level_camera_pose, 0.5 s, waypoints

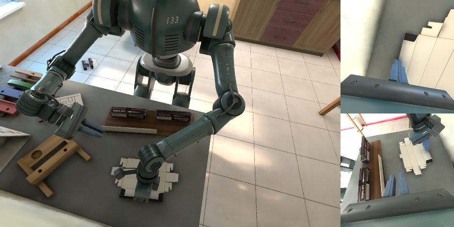R -221 535 283, 73 68 -7, -10 0 -100, 10. L -66 656 97, -18 91 -36, 8 38 92, 0. Base. Camera 680, 5 82 58, 100 -6 0
R445634321573568493490500400010 L483664274482591464508538592000 B500500500

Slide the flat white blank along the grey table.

R452638319573568493491500400010 L493665289484592463506538592000
